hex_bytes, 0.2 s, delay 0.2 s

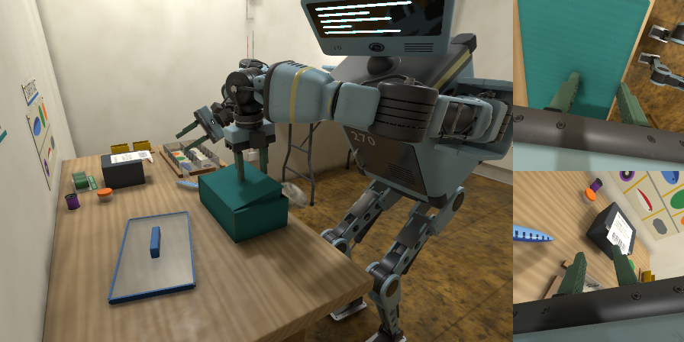R -227 272 874, -81 46 -36, -56 -79 25, 36. L -11 286 661, 5 100 4, 86 -6 50, 53. Base. Camera 390, 0 39 92, 100 1 0

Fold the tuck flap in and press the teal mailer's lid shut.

7438818CD7C581C634AB48008008008008008008C3800800800
